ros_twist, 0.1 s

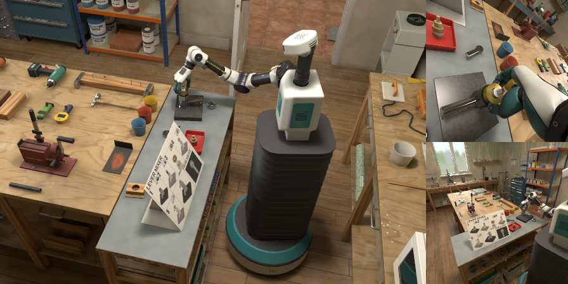R 551 -360 138, -1 0 -100, 74 67 -1, 41, tips 14 19 124, 24 76 125, 6 75 124, -10 40 64, -21 39 57. Base. Camera 439 1469 1607, -3 -70 -72, -100 1 2

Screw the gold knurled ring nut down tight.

twist: {linear: {x: -0.001, y: 0.005, z: -0.001}, angular: {x: 0.01, y: 0.00, z: -1.96}}
gripper: {position: 0.026}
thumb: {thumb_x: -0.003, thumb_y: -0.012, thumb_z: 0.009}
index: {index_x: 0.000, index_y: 0.000, index_z: 0.000}
middle: {middle_x: 0.007, middle_y: -0.015, middle_z: -0.002}
ring: {ring_x: 0.001, ring_y: -0.004, ring_z: -0.012}
little: {little_x: 0.000, little_y: 0.000, little_z: 0.000}
cmd_vel: {linear: {x: 0.000, y: 0.000}, angular: {z: 0.00}}
